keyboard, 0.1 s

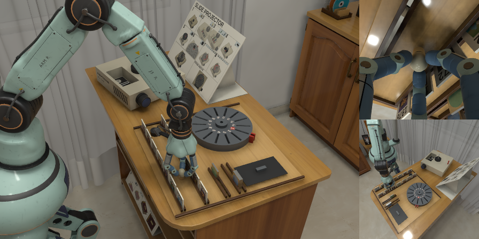R 8 873 870, 1 100 -1, 91 -1 41, 20, tips 0 -18 147, 15 9 147, -15 9 147. Base. Camera 918, 0 61 79, 100 0 0

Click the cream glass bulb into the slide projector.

> x15 thumb 0 1 -1 index -2 -2 -2 middle 2 -2 -2
